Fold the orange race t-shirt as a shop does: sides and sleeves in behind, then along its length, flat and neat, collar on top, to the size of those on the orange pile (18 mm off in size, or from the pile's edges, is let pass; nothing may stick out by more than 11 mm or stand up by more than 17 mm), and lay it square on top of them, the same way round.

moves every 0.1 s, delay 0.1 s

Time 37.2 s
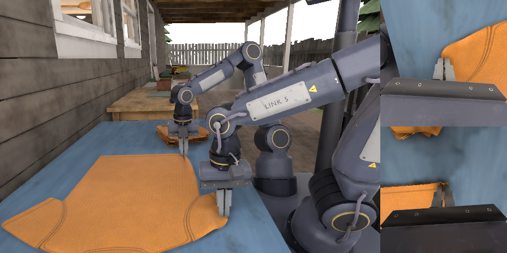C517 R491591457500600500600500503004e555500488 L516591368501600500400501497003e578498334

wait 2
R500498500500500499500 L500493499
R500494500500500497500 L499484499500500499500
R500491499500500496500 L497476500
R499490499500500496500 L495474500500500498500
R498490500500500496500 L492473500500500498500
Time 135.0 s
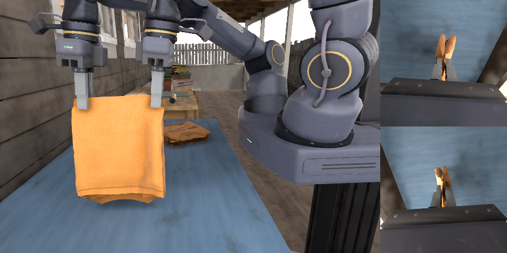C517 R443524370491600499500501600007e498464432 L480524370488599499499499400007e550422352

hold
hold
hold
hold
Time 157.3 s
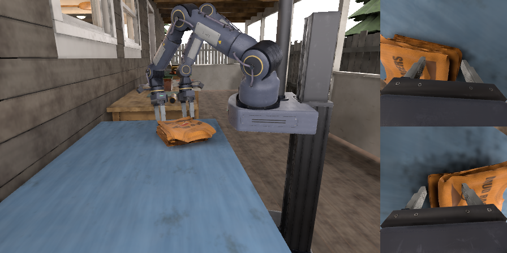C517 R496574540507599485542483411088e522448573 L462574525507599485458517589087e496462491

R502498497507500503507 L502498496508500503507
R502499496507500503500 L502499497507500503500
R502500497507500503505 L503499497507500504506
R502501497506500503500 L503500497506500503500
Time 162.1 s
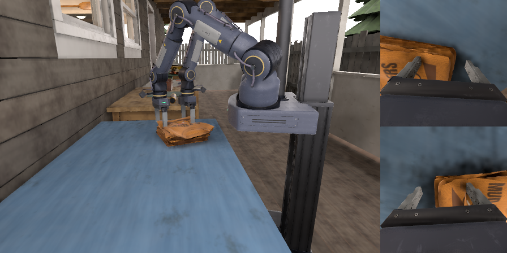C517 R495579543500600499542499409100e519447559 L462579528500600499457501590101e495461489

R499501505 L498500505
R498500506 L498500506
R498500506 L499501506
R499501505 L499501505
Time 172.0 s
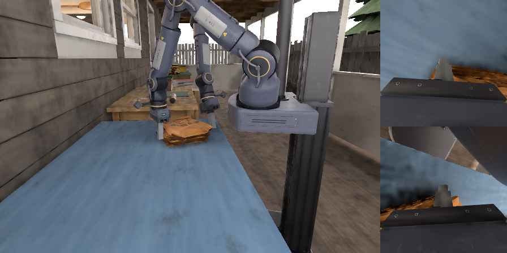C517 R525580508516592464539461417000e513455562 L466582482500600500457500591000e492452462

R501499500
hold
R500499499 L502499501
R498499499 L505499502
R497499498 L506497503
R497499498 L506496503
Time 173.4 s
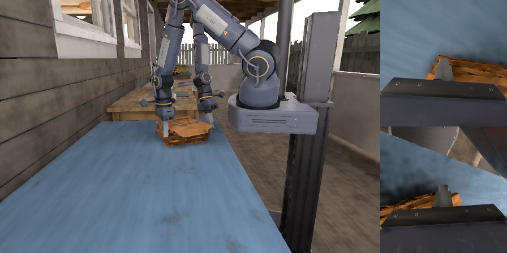C517 R522580507516592464539461417000e513456562 L472581485500600500457500591000e495450465

L505499503
L505499503
L505500502
hold
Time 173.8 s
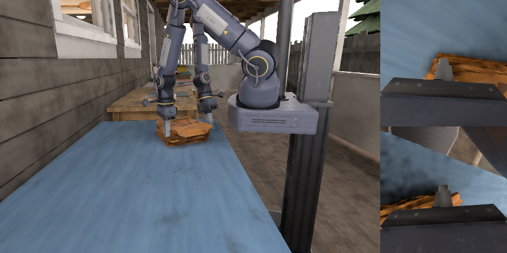C517 R522580507516592464539461417000e513456562 L473581486500600500457500591000e495449466

hold
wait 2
L499499499
L498499498
L497499498
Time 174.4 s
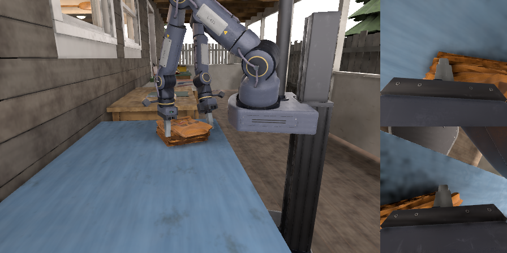C517 R522580507516592464539461417000e513456562 L473581486500600500457500591000e495449466

L496499498
L494499497
L493498496
L493497496
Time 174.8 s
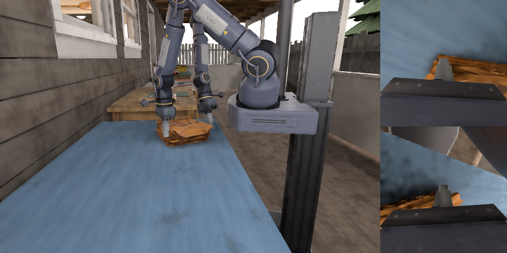C517 R522580507516592464539461417000e513456562 L471581484500600500458500591000e494450464

L493496496
L493494496
L494492497
L497494498
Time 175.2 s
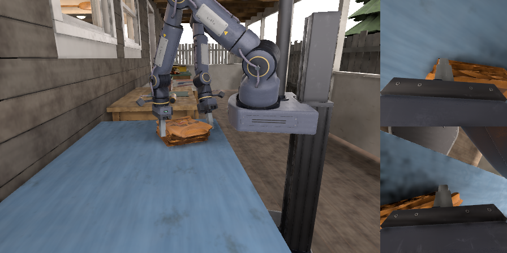C517 R522580507516592464539461417000e513456562 L467579483500600500458500591000e494449461

hold
hold
L502502501
L503505502
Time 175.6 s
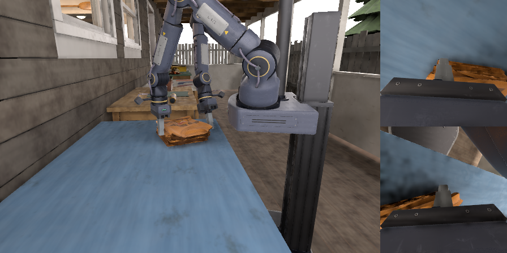C517 R522580507516592464539461417000e513456562 L467578483500600500457500590000e494449461

L505505503
L506502503
L507500503
L507499503
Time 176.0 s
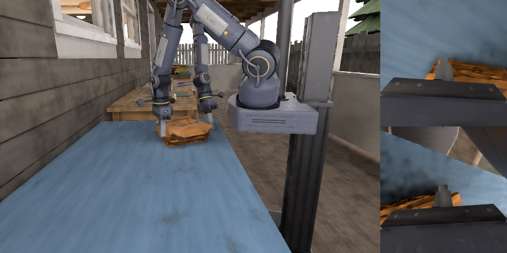C517 R522580507516592464539461417000e513456562 L469580484500600500457500590000e494450463

L506499503
L506499503
L507500503
L507500503
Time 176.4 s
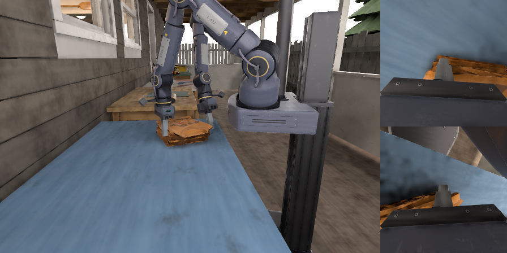C517 R522580507516592464539461417000e513456562 L471580485500600500458500591000e495449464

L507499503
L507499503
L507499503
L507500503
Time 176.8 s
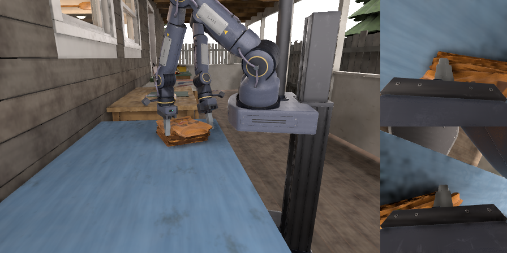C517 R522580507516592464539461417000e513456562 L474580486500600500458500591000e496448466

L506499503
L506499503
L506499502
L506500502
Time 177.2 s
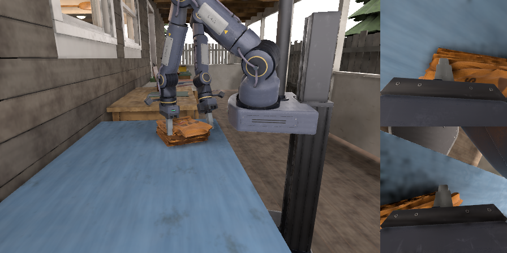C517 R522580507516592464539461417000e513456562 L476580487500600500458500591000e497448467

hold
hold
hold
hold
L501499500503500494500
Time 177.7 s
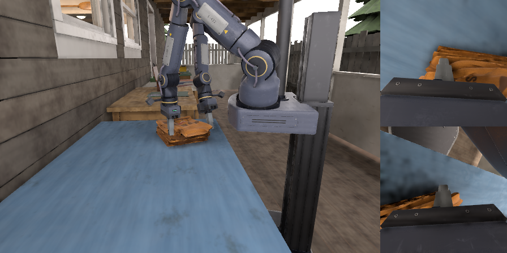C517 R522580507516592464539461417000e513456562 L477580487500600500458500591000e497448468

L501499500506500487500
L501499499508500484500
L502499500509500484500
L503498501509500483500
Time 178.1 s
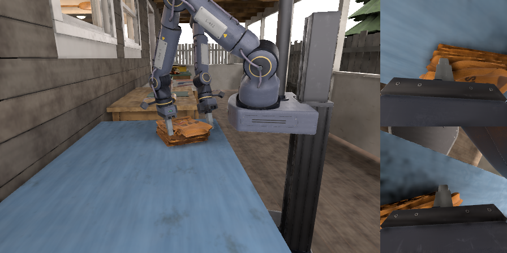C517 R522580507516592464539461417000e513456562 L477580487520598509457500591000e490454452

L502498501509500483500
L502498501508500483500
L503497501508500484500
L503497502508500485500
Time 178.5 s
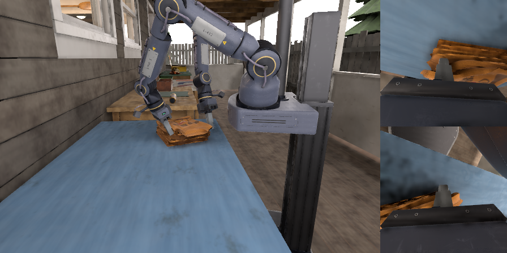C517 R522580507516592464539461417000e513456562 L478579488543588520458500591000e485464442

L503498502507500487500
L503499501506500488500
L503499501506500488500
L503499501506500489500
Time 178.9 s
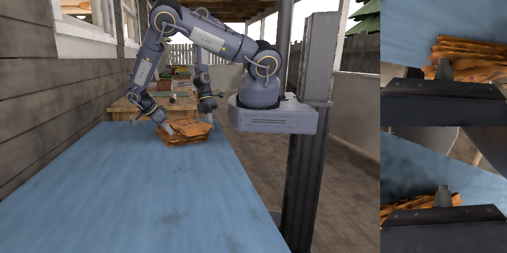C517 R522580507516592464539461417000e513456562 L478578488560575528458500591000e481473438

L503498501505500490500
L502498501503500494500
hold
hold
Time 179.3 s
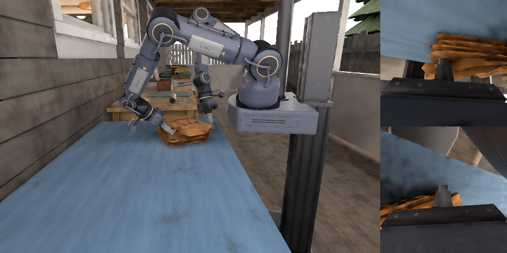C517 R522580507516592465539461417000e513456562 L479578488565569531458500591000e480478437

hold
L498499499
L495498497
L493497496e499500503
L493497496
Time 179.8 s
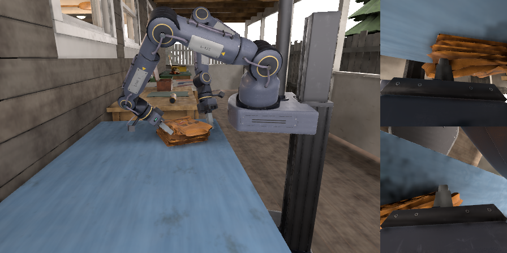C517 R522580507516592465539461417000e513456562 L476577487565570531458500591000e480478437

L494497497
L494498497
L494498497
L494498497
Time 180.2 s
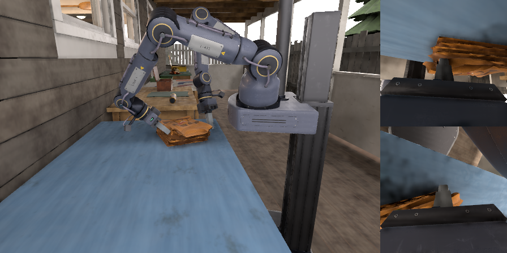C517 R522580507516592465539461417000e513456562 L474577486565570531458500591000e479478437

L494498497
L494499497
L493499496
L493498496
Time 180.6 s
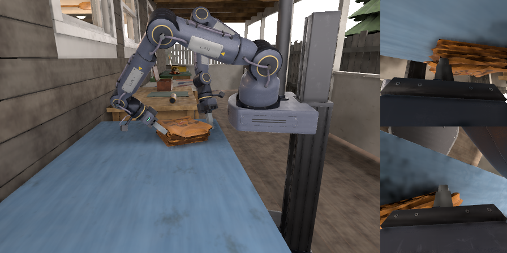C517 R522580507516592465539461417000e513456562 L471576485565569531458500591000e479480437

L493498496
L493498496
L492499496
L493499496
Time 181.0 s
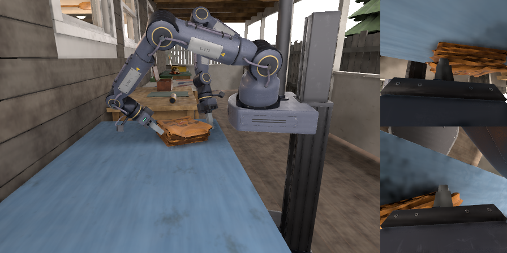C517 R522580507516592465539461417000e513456562 L467576483565570531458500591000e479481437

L496499498
hold
hold
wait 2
R502498501502500500500 L500495500498500503500
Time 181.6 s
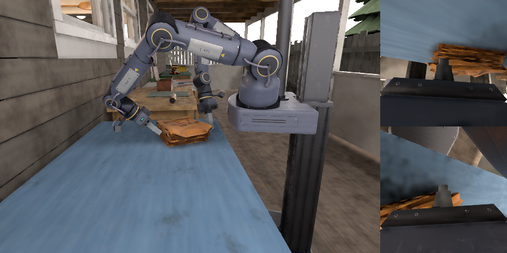C517 R522580507516592465539461417000e513456562 L466576482565570531458500591000e478482437

R503496503503500501500 L499491500497500505500
R504494504504500502500 L498487502496500508500
R504492505504500503500 L498486503495500510500
R502489506505500503500 L498483506495500511500
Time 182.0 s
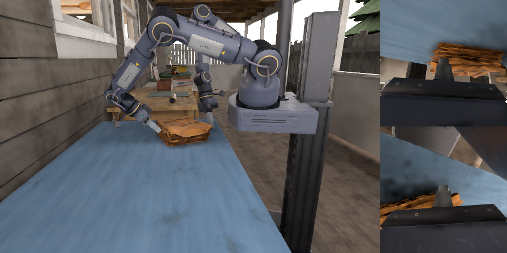C517 R523578508515594469540465415000e516451557 L465572483559576528458500591000e481473438

R501486507506500503514 L500482508494500512514
R498483508507500503510 L501482512494500513510
R496480509507500503520 L503483515493500514520
R493479510507500504500 L504484517493500514500
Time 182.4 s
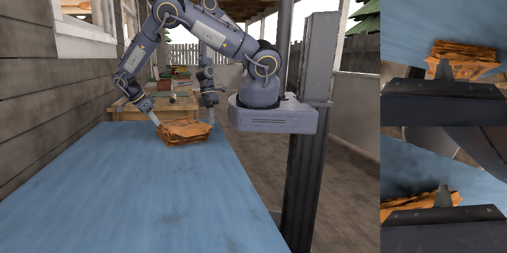C517 R522571511510597478541476412000e524442552 L465565487542588520458500591005e487460441

R491478511507500504530 L505484520493500515525
R488479511507500504500 L506486521493500515500
R485481512507500503515 L507489522493500514529
R482483512507500503500 L507491522493500513500
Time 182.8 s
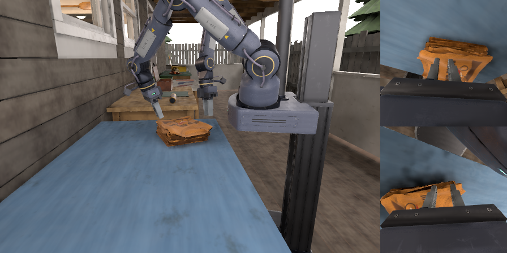C517 R518564515506599486542485410037e533434550 L467560494525596512458499591033e494449449

R481486512507500503510e509494501 L507493521493500513510
R481490511506500503500 L507496519494500512500
R481493510505500503510 L507498518495500510510
R483496508505500503500 L506498515496500508500
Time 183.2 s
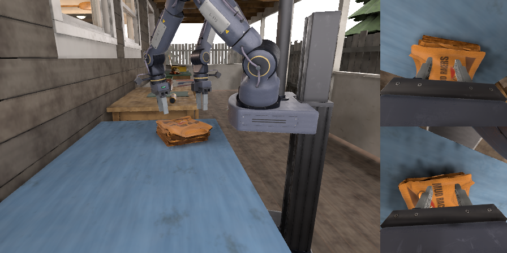C517 R509558520502600496542496409060e536432551 L470558503506600503458500591060e500443460

R486497507504500502500 L505499512497500507500
R492499504 L503499506498500505500
hold
L501499500
